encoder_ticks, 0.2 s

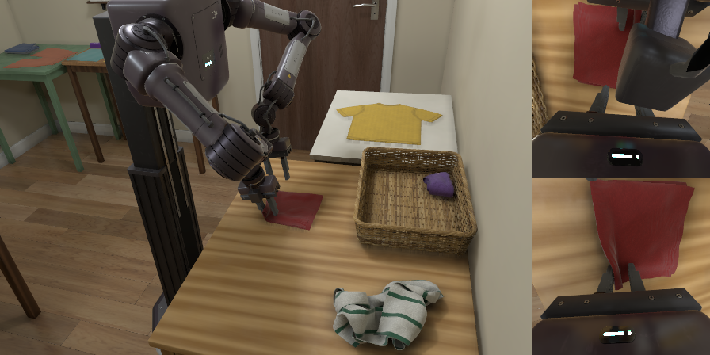R joints 58 23 -120 109 -41 -54 70, 261 -22 22, 25 13 -96, 97 0 25, 24. L joints 63 43 -119 125 -40 -52 61, 259 99 70, 22 -13 -97, -98 -1 -22, 43. Torso joints 823. Base. Camera 620 -1000 820, -29 79 -54, 95 30 -8
2711,2306,680,3294,1577,1438,2842,24,2760,2540,693,3470,1589,1456,2742,43,823,0,0,2048

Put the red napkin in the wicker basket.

2711,2306,680,3293,1578,1439,2842,24,2748,2538,672,3479,1627,1416,2720,40,823,0,0,2048
